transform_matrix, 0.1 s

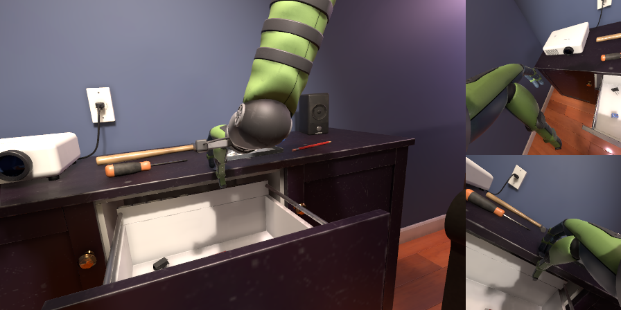R 638 -481 798, 38 -39 -84, 59 -59 54, 47, tips 15 9 146, 23 72 144, 6 72 143. L 670 -69 1055, 0 0 -100, -100 0 0, 118, tips 15 27 141, 23 -110 144, 6 -110 144. Camera 364 0 965, 43 -87 -23, -90 -42 -7
right matrix: 0.707 0.595 0.382 0.638 0.707 -0.593 -0.386 -0.481 -0.003 0.543 -0.840 0.798; gripper: 0.047; thumb: 0.015 0.009 0.146; index: 0.023 0.072 0.144; middle: 0.006 0.072 0.143
left matrix: 0.000 -1.000 -0.002 0.670 -1.000 0.000 0.002 -0.069 -0.002 0.002 -1.000 1.055; gripper: 0.118; thumb: 0.015 0.027 0.141; index: 0.023 -0.110 0.144; middle: 0.006 -0.110 0.144

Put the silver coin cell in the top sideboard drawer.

right matrix: 0.708 0.595 0.381 0.639 0.706 -0.593 -0.387 -0.481 -0.004 0.543 -0.840 0.796; gripper: 0.048; thumb: 0.014 0.009 0.146
left matrix: 0.001 -1.000 -0.001 0.670 -1.000 -0.001 0.001 -0.069 -0.001 0.001 -1.000 1.055
